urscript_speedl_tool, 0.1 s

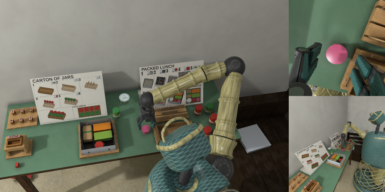R 53 1339 890, 0 100 -1, 98 0 20, 70. Camera 2204, 2 77 64, 100 -3 0

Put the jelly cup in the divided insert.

speedl(in_tool([-0.001, -0.006, 0.046, 0.00, 0.00, 0.00]), a=5)
rq_move(96)
